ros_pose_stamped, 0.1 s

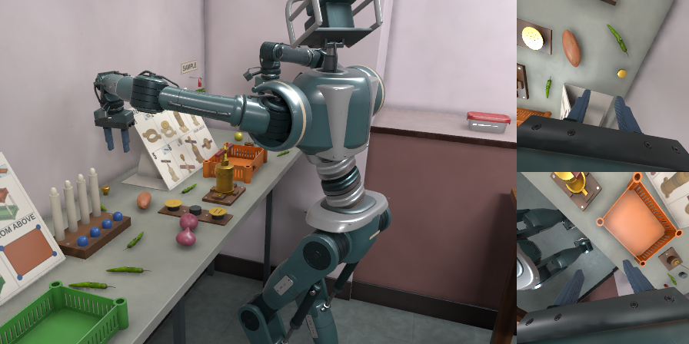R 321 -103 244, 0 0 -100, 98 -18 0, 70. L 564 347 168, 4 -10 -99, 91 41 0, 44. Base. Camera -665 1158 642, 59 -72 -36, -77 -64 3
right_pose: {position: {x: 0.3207, y: -0.1027, z: 0.2443}, orientation: {x: 0.769, y: 0.639, z: 0.000, w: 0.000}}
right_gripper: {position: 0.0704}
left_pose: {position: {x: 0.5640, y: 0.3467, z: 0.1679}, orientation: {x: 0.544, y: 0.837, z: -0.029, w: 0.044}}
left_gripper: {position: 0.0441}
base: {forward: 0.0000, left: 0.0000, turn_left: 0.000}

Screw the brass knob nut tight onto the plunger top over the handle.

right_pose: {position: {x: 0.3206, y: -0.1026, z: 0.2442}, orientation: {x: 0.769, y: 0.639, z: 0.000, w: 0.000}}
left_pose: {position: {x: 0.5854, y: 0.3636, z: 0.1379}, orientation: {x: 0.329, y: 0.942, z: -0.022, w: 0.059}}
base: {forward: 0.0001, left: -0.0001, turn_left: 0.000}
